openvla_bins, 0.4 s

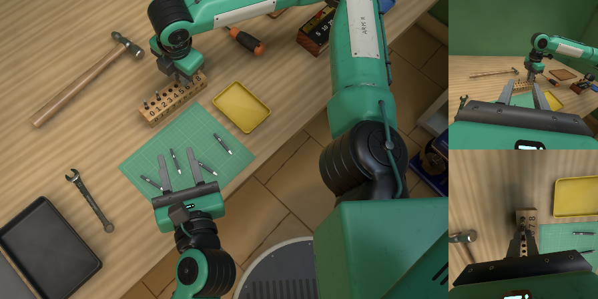R -98 -163 1004, 0 36 93, 77 60 -22, 13. L -84 17 778, -27 -82 51, 96 -25 11, 40. Camera 930, 1 -37 -93

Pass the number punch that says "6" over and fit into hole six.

128 118 102 128 128 128 42 128 128 128 128 128 128 93
